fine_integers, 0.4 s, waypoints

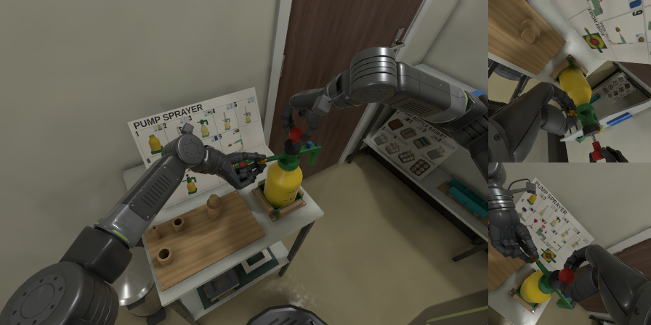R 481 -158 305, 0 0 -100, 98 19 0, 29, tips 15 24 124, 25 68 125, 6 68 125, -10 43 56, -22 42 51. L 496 -68 223, -14 -99 -3, 6 -4 100, 8, tips 15 -34 124, 23 -58 125, 6 -57 124, -10 -42 57, -22 -41 51. Base. Camera 165 182 703, 55 -33 -76, -48 -88 3
48055,-15826,30517,19968,24209,12,2879,1540,2396,12388,2476,6776,12549,564,6774,12510,-994,4297,5605,-2202,4211,5068,49566,-6800,22272,16011,-602,-1533,783,1495,-3440,12382,2316,-5755,12536,633,-5692,12448,-969,-4225,5654,-2180,-4137,5121,0,0,0

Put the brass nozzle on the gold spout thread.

48042,-15838,30509,19978,24212,-15,1386,1610,3597,12111,2377,6088,12400,630,6127,12290,-1005,4320,5602,-2173,4210,5058,49535,-6778,22255,14363,-7082,5339,0,1597,-4662,11959,2281,-5185,12311,609,-5155,12205,-977,-4240,5643,-2113,-4054,5179,-9,-9,-2
